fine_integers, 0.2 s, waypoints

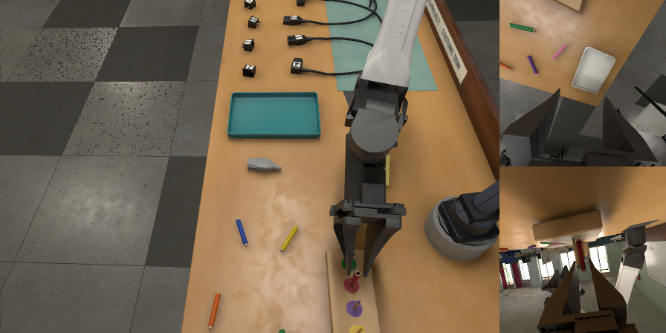R 202 59 63, 20 90 -39, -98 22 -1, 22. L 397 297 129, 5 2 -100, -1 100 2, 75. Camera 356 232 593, -2 -59 -81, -99 11 -5
20206,5899,6346,-13061,16141,8523,2150,39651,29746,12866,-179,30926,249,7500

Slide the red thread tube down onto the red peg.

20004,5119,7300,-13075,16241,8502,2150,39648,29734,12870,-173,30925,248,7500
